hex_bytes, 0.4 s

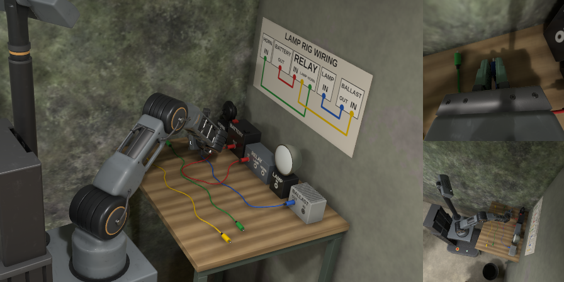R 32 921 1707, -32 51 80, 93 -1 37, 12. Base. Camera 951, 5 47 88, 100 -10 0

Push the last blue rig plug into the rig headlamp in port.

8896F64A76696A1955FFB800800800
